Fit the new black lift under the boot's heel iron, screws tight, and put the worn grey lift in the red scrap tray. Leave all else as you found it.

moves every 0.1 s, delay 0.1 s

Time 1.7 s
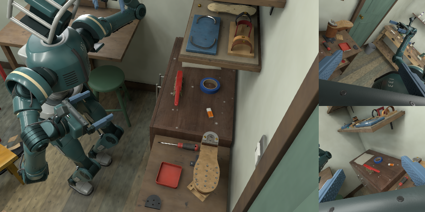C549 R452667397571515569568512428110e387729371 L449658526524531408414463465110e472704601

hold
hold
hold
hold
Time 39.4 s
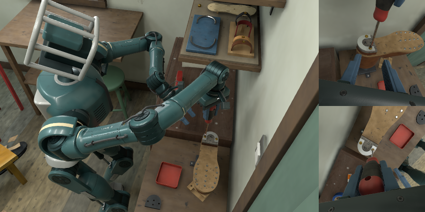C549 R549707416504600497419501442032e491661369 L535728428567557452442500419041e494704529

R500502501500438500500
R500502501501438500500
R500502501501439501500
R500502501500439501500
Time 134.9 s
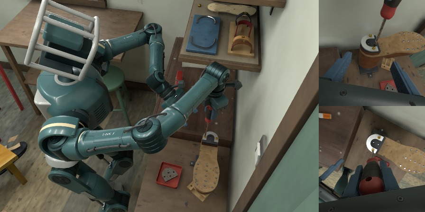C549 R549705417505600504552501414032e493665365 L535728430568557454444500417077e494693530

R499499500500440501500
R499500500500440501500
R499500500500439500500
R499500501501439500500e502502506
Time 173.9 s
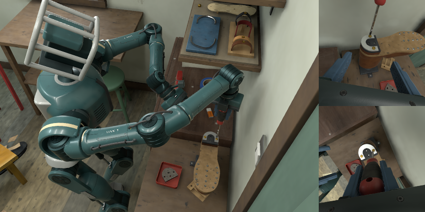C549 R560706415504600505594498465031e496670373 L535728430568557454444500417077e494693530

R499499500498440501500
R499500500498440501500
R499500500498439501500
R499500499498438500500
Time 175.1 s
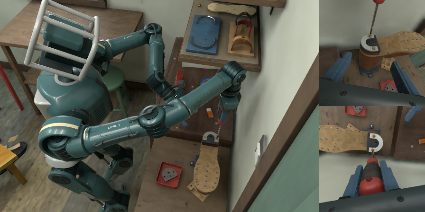C549 R559706414498600498494502600031e496672382 L535728430568557454444500417077e494693530

R500509501500504500500
R500508500500521500500
R500503500501540500500
R500502501502550500500
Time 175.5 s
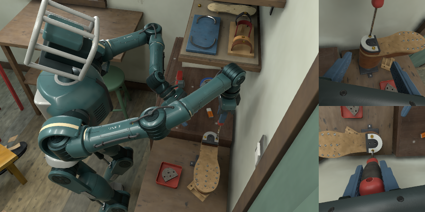C549 R559708414498600498514502599031e497673381 L535728430568557454444500417077e494693530

R500502501502552500500
R500502501502553500500e499497490
R500502501502554500500
R500502501502553500500
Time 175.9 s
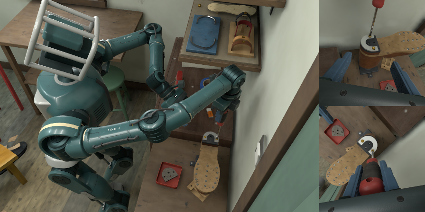C549 R559708414499600502572499569031e497672378 L535728430568557454444500417077e494693530

R500502501502553500500
R500502501502553500500
R500502501502549500500
R500502500502531501500
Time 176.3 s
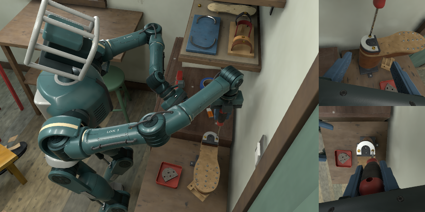C549 R560708415503600505600497499031e496671374 L535728430568557454444500417077e494693530

R500502500502512501500
R499502501501502501500
hold
hold
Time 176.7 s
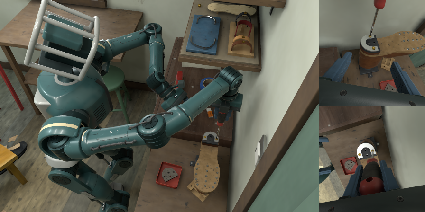C549 R560708414505600505596497471031e496671372 L535728430568557454444500417077e494693530

R500502501501521501500
R500502501502543500500
R500502501503553500500
R500502500503550500500
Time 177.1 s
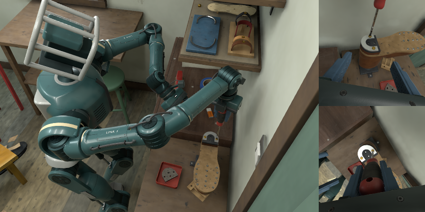C549 R560708414507600504577497436031e496670372 L535728430568557454444500417077e494693530

R500502501502532501500
hold
hold
hold
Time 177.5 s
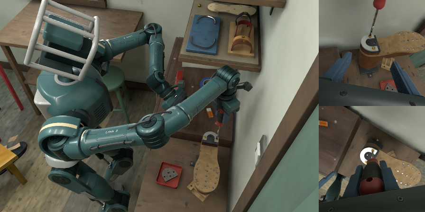C549 R560708414509600502548498412031e495669371 L535728430568557454444500417077e494693530

R500502501502519500500
R500502501503537500500
R500502501503545500500e498495502
R500502501502543500500
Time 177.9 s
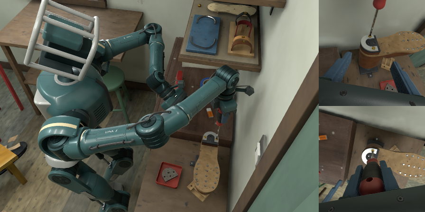C549 R560708414510600501515499401031e495669371 L535728430568557454444500417077e494693530

R500502502502528500500
hold
hold
hold
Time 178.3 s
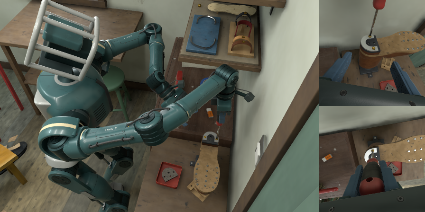C549 R560708414510599499482500402031e495667372 L535728430568557454444500417077e494693530

R500502502502518500500
R500502501502537500500
R500502501503546499500
R500502501503543499500
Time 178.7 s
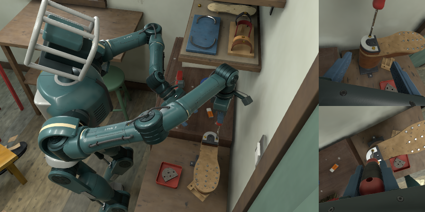C549 R560708414510599496451502413031e494667373 L535728430568557454444500417077e494693530

R501502501502528500500
hold
hold
hold
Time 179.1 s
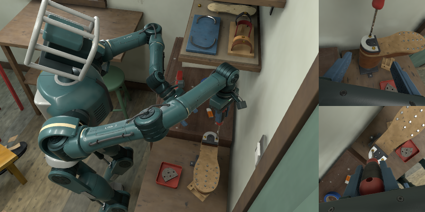C549 R560708414508600495426503433031e494666375 L535728430568557454444500417077e494693530

R500502501502518499500
R500502501502533499500
R501502501502526499500
R501502501501511500500
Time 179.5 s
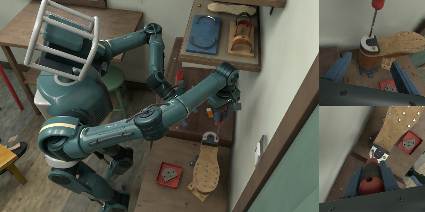C549 R560708414507600494411504455031e494666376 L535728430568557454444500417077e494693530

hold
hold
R501501501501499499500 L495500501499504501469
R501499501501496499500 L489500502498509501500
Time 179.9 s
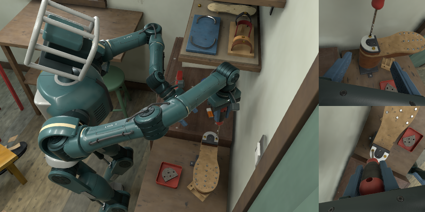C549 R560708414507600494409504459031e494666377 L535728430568557454444500417077e494693530

R501495501 L480501503497517501500e483497526
R501490501501498500500 L472500504496524501500
R500487501 L465499506494528501500
R499488500500497500500 L463499506493529501500
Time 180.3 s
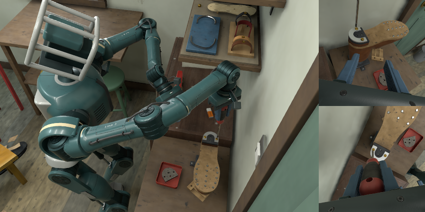C549 R560705414507600495411504455031e494665377 L525728432551556435423495436046e488692539

R496490500501492501500 L470499505493524501500
R493491499503488501500 L476498504494519500500e484485512
R491491498504486502500 L480499503495516500500e488491510
R487493499506478502500 L483498503495514499500e490506508
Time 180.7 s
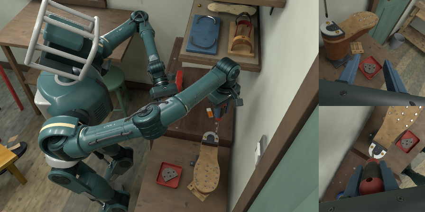C549 R558701414507600498417505445031e493664375 L513728434526549417407490465046e478688549

R481497500508467503500 L486499503496512499500e492517508
R476500499510459502500 L490499502497508499500
R475501499512457501500
R474504499513458499500
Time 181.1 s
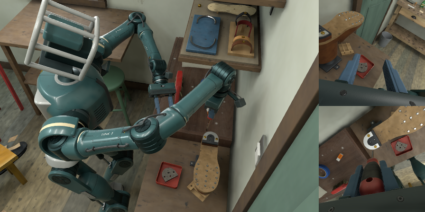C549 R550700414502599513454512412031e492664363 L508727435514544411403490479046e475692553

R475506500514458497500
R475509499515458495500
R474512499515458493500e494521468
R474515500516459491500e493524469
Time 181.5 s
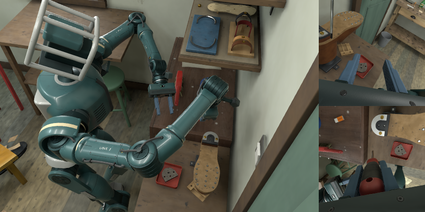C549 R539703414495595532514532406031e490671348 L508727435514544411403490479046e474693553

R474517500517460490500e493528471
R475520500518460488500e491530472
R475523500519461486500e489532473
R474526500520463484500e488536475
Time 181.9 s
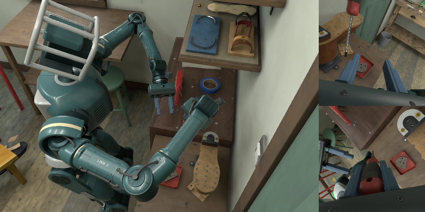C549 R528711414487587548568543440031e487682336 L508727435514544411403490479046e474693553

R474528500521464482500
R475530500521466481500
R476530501520468480500
R479525501517474483500
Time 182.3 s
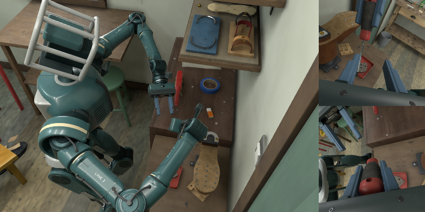C549 R517723414481575563596529495031e480697326 L508727435514544411403490479046e474693553

R485518501513481487500
R492510500507490493500
R497504500503496497500
hold
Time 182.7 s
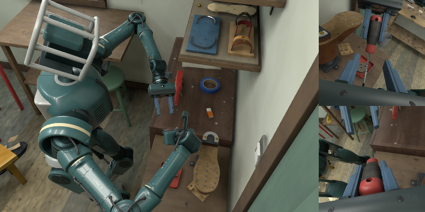C549 R512730414477568569597512521031e475707322 L508727435514544411403490479046e474693553

hold
R500500500 L500501499
L500503496
L502505492500500501500
L504509485
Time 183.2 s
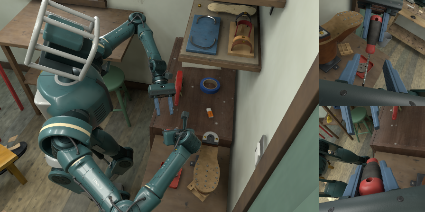C549 R512730414477568570597511521031e475707322 L508728434514544411403490479046e475693552

L505512479501499501500
L505513477501499501500
L505512478
L503511481
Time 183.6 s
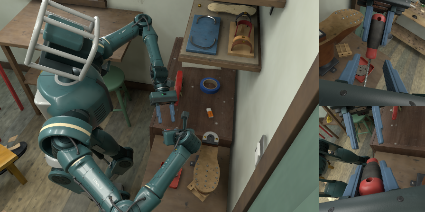C549 R512730414477568570597511521031e475707322 L510732426514545412403488479046e483691545

L503508484e513500485
L502506489e509501489
L501503494
L500501498
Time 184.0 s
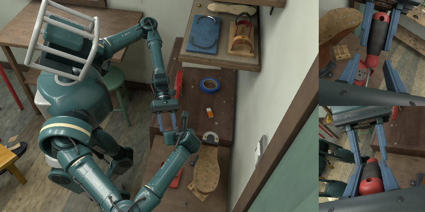C549 R512730414477568570597511521031e475707322 L511736420514545412403488478046e489691538

L500501499
hold
hold
L500499500500500500460
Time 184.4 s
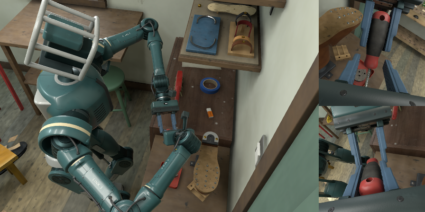C549 R512730414477568570597511521031e475707322 L511737419514545412403488478046e489691537

L500499500500500500460
L500500500500500500460
L500500500500500500464
hold
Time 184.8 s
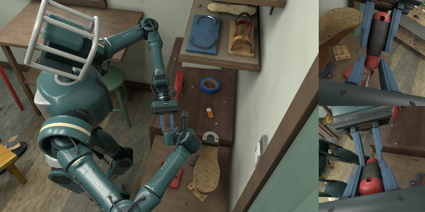C549 R512730414477568570597511521031e475707322 L511736419514545412403488478026e489691537

hold
R501500500500500500500
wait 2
R500500500
hold
R500500500500500500522
hold
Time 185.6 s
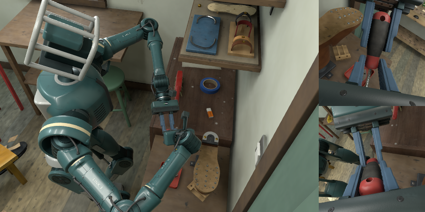C549 R512730414477568570597512521031e475707322 L511736419514545412403488478026e489691537

L500500500
hold
hold
hold
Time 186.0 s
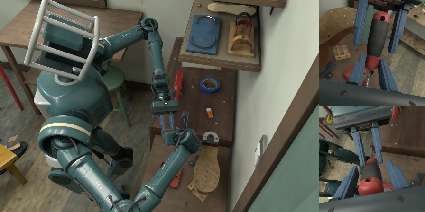C549 R512730414477568570597512521053e475707322 L511736419514545412403488478026e489691537

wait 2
R500499499
R502494494
R505488487
R509478477
R511472469499501500500
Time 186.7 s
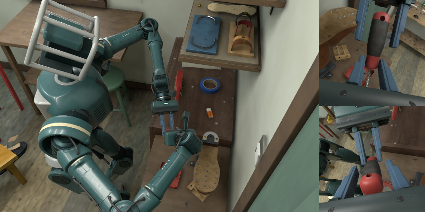C549 R513728412477568570597511521053e475706321 L511736419514545412403488478026e489691537

R509478462496505499500
R504490458491511498500 L501501501
R496509453485519497500 L505505506503497503500
R491525449480527495500 L510512513507493507500
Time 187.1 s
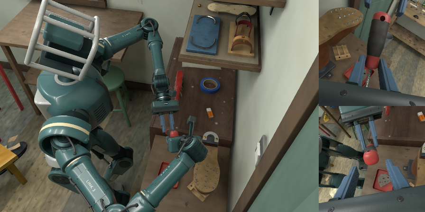C549 R516719396483572567599511513053e469701315 L512737419514545412403488478026e489691537

R488533447479532493500 L516525522514485512500
R487534446480533492500 L521538528520477517500
R486534445482534490500 L522547528523470519500
R486534445484534488500 L519550524524466518500e517507476
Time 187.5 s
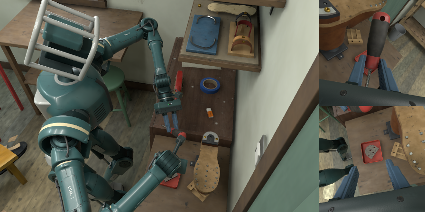C549 R511731374515589544594500467053e446698304 L518747427522564426413479456026e489692538

R487532446487534487500 L516552520523464515500e522508466
R487529448489532486500e467493497 L514554519523463512500e523512459
R490520461492524488500e477496499 L512553516520466509500e520517457
R493513474495516491500e473494501 L509552513517470506500e516522459
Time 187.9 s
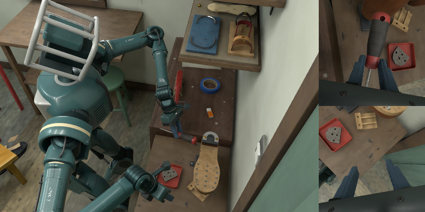C549 R505745352545589509565474429053e422695300 L525768436532589467452485414026e497696525

R496506486498508495500 L505544508511480503500e509523469
R498503495 L501537504506490501500e504520480
L500528501
L500519500
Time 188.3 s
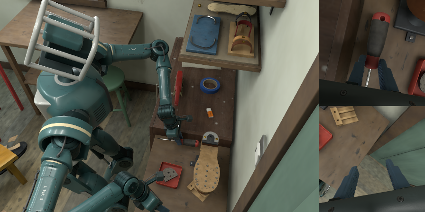C549 R503749345553585498552466421053e415693300 L528788440534594493482499402026e501705511

L500511500500500500500
L500505500
hold
hold
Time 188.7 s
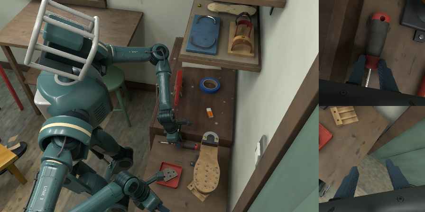C549 R503749345553585498552466421053e415693300 L528793441534594494482500402026e501709510

L500500500
hold
L500500500500500500517
hold
hold
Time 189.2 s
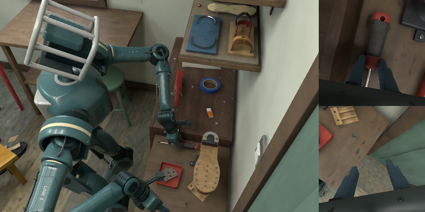C549 R503749345553585498552466421053e415693300 L528794441534594494482500402031e501709510

hold
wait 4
L500499500
L499496500
L497491500
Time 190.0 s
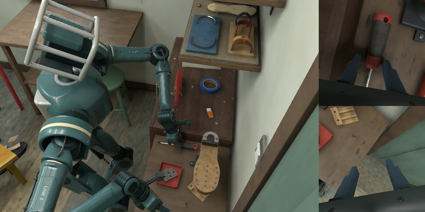C549 R503749345553585498552466421053e415693300 L528793441534594494482500402043e501709510

L494484501
L491477502
L487472503
L483470504
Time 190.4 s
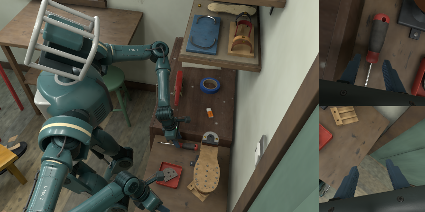C549 R503749345553585498552466421053e415693300 L526787441534594494482500402043e501705512

L478467505e498480511
L473466506e498477510
L471465507
L472468507
